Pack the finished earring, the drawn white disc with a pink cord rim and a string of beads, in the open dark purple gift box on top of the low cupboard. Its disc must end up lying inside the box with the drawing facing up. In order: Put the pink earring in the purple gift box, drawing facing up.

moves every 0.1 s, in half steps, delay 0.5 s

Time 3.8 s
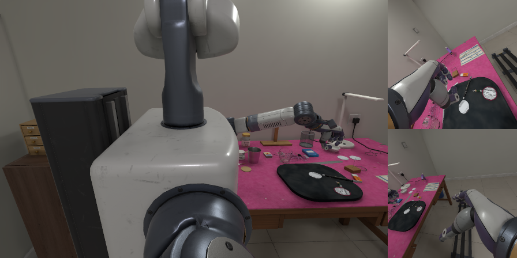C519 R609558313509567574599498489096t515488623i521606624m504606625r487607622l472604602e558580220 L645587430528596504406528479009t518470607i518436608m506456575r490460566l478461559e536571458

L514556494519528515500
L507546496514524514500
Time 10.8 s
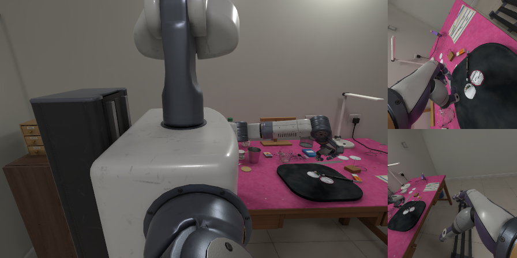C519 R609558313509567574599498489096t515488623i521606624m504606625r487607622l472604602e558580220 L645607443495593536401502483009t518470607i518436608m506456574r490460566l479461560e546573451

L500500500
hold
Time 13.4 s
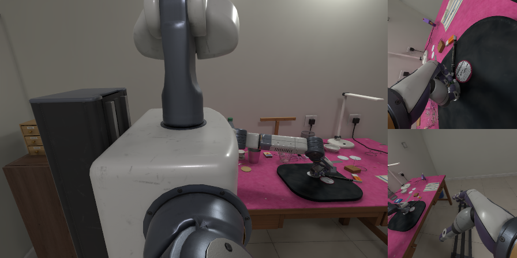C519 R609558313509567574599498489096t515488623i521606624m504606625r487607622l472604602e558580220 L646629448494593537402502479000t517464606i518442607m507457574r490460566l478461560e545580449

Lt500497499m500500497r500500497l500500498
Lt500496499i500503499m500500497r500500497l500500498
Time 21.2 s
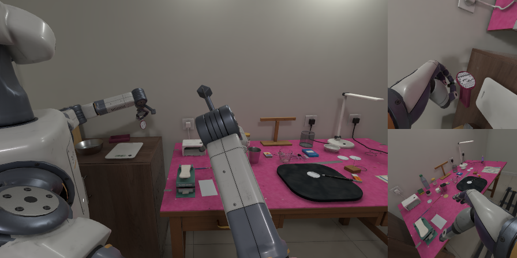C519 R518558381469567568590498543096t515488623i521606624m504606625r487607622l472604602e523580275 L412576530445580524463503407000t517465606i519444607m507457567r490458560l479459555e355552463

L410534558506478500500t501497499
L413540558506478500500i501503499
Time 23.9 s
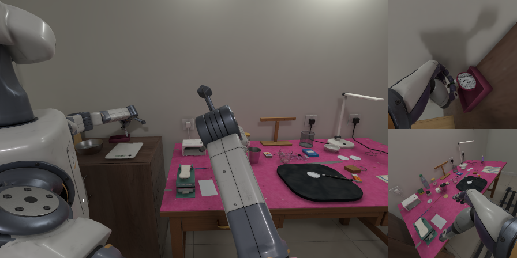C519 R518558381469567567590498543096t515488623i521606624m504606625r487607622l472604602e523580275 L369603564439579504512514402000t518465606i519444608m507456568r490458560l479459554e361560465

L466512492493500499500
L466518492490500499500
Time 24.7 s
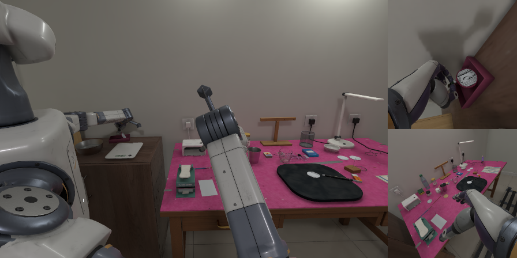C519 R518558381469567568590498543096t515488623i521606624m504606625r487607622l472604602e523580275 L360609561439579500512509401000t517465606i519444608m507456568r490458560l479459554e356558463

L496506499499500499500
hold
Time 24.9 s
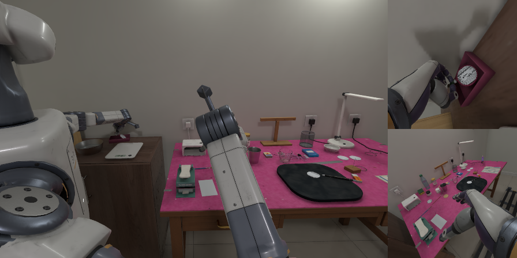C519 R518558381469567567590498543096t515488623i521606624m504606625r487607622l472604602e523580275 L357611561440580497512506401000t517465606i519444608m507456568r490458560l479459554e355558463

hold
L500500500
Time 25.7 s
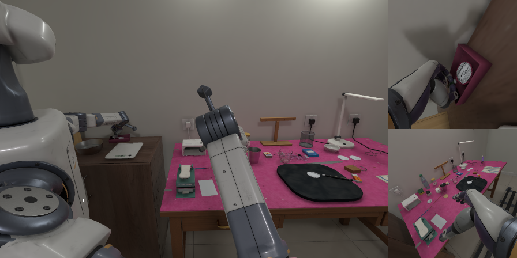C519 R518558381469567567590498543096t515488623i521606624m504606625r487607622l472604602e523580275 L353616560440580493512500401000t517465606i519444608m507456568r490458560l479459554e356560463

Lm500501504r500502503l500501502
Lm500501504r500501504
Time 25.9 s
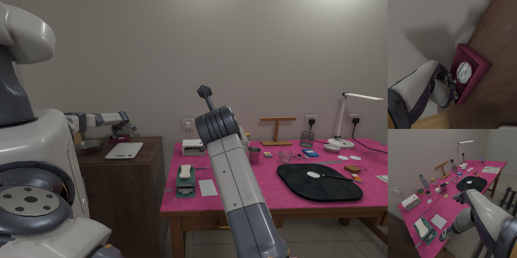C519 R518558381469567567590498543096t515488623i521606624m504606625r487607622l472604602e523580275 L353616560440580493512500401000t518465606i519444608m507456568r490458560l479459554e356560463

L501486499m499500502r500500504l500500502
L501464496m499500502r500500502
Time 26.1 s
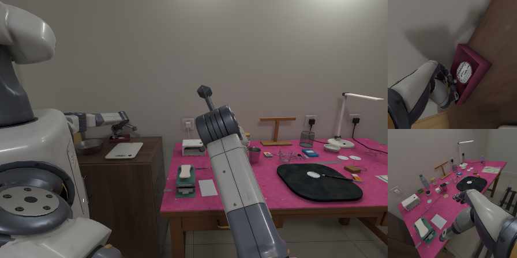C519 R518558381469567567590498543096t515488623i521606624m504606625r487607622l472604602e523580275 L353616559440580493512500401003t518467606i519442608m507456568r490458560l479459554e356560463

L501438490499500501500m500500502r500500502l500500502
L504420479
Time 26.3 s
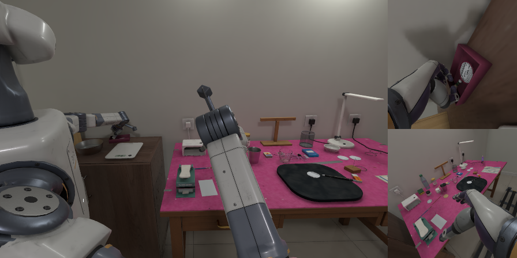C519 R518558381469567567590498543096t515488623i521606624m504606625r487607622l472604602e523580275 L353616560440580493512500401006t518469606i518440608m507456568r490459560l479460554e356560463

L507414467499500504500l500500502
L509416456
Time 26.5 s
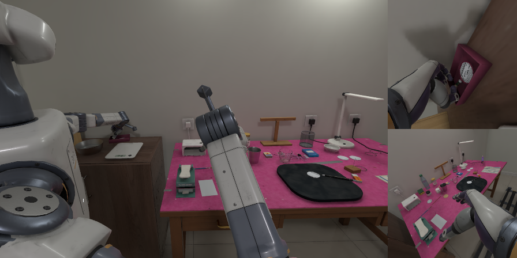C519 R518558381469567567590498543096t515488623i521606624m504606625r487607622l472604602e523580275 L353616560440580493512500401006t518468606i518438608m507457571r490460563l479461556e356560463

L509428450499500504500
L511438449499500504500
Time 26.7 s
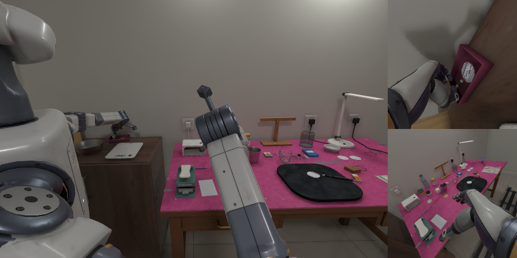C519 R518558382469567567590498543096t515488623i521606624m504606625r487607622l472604602e523580275 L353614559440580493512500401006t518468606i518438608m506457572r490460565l478460557e355558463

L509452450499500504500
L509464456499500504500e474476486
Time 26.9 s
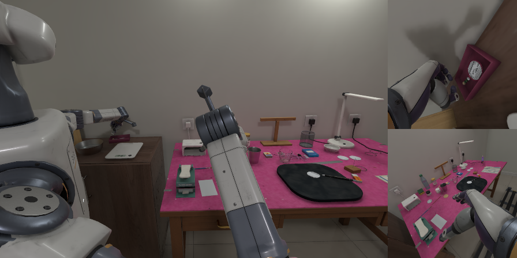C519 R518558382469567567590498543096t515488623i521606624m504606625r487607622l472604602e523580275 L354607558440580493512500401006t518468606i518438608m506457573r490460566l478461558e352555462

L505476469e483488489
L504488484e493498496
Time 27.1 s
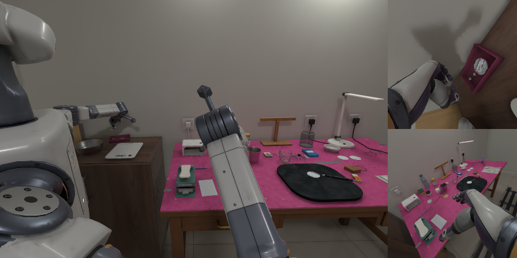C519 R518558381469567567590498543096t515488623i521606624m504606625r487607622l472604602e523580275 L354598554439579493512500401006t518468606i518438608m507457574r490460566l478461559e348550460

Le500496500
hold
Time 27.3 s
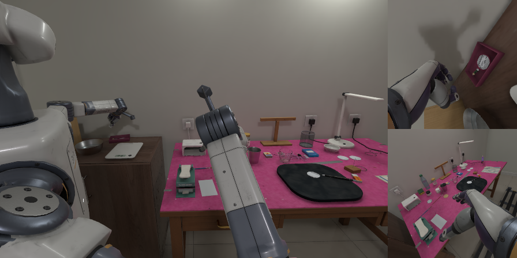C519 R518558381469567567590498543096t515488623i521606624m504606625r487607622l472604602e523580275 L355592549438578493511500401006t518468606i518438608m507457574r490460566l478461559e344544458

hold
hold
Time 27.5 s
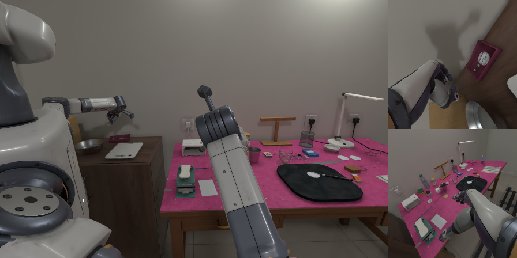C519 R518558381469567568590498543096t515488623i521606624m504606625r487607622l472604602e523580275 L356588544436577493511500401006t518468606i518438608m507457574r490460566l478461559e341541456

hold
hold
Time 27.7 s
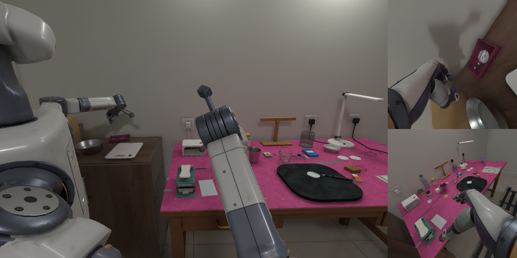C519 R518558381469567568590498543096t515488623i521606624m504606625r487607622l472604602e523580275 L357586543436577493511500401006t518468606i518438608m507457574r490460566l478461559e340540456

hold
hold
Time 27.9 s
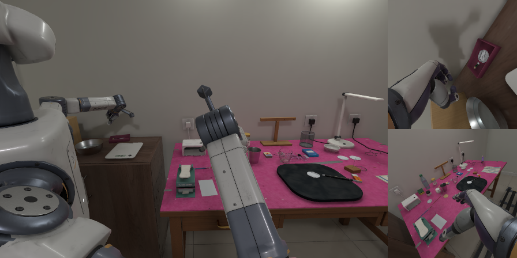C519 R518558381469567567590498543096t515488623i521606624m504606625r487607622l472604602e523580275 L357586542436577493511500401006t518468606i518438608m507457574r490460566l478461559e340540456

hold
hold
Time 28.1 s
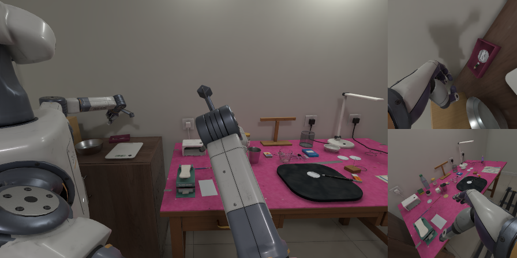C519 R518558381469567567590498543096t515488623i521606624m504606625r487607622l472604602e523580275 L357586542436577493511500401006t518468606i518438608m507457574r490460566l478461559e340540456

hold
hold
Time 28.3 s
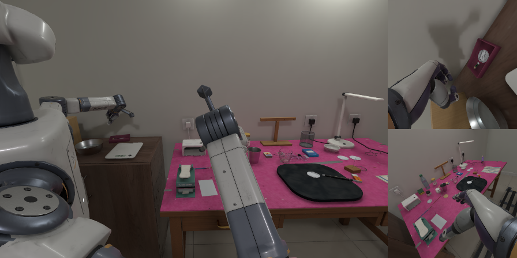C519 R518558381469567567590498543096t515488623i521606624m504606625r487607622l472604602e523580275 L357586542436577493511500401006t518468606i518438608m507457574r490460566l478461559e340540456

hold
hold
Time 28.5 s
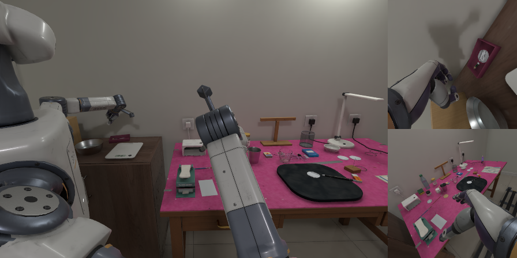C519 R518558381469567567590498543096t515488623i521606624m504606625r487607622l472604602e523580275 L357586542436577493511500401006t518468606i518438608m507457574r490460566l478461559e340540456

hold
hold
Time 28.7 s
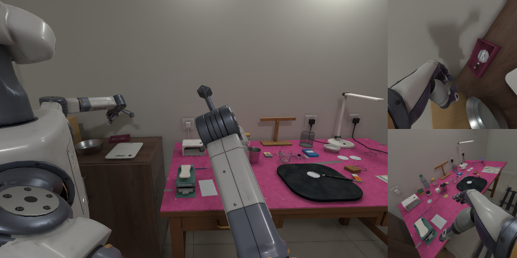C519 R518558381469567567590498543096t515488623i521606624m504606625r487607622l472604602e523580275 L357586542436577493511500401006t518468606i518438608m507457574r490460566l478461559e340540456

done
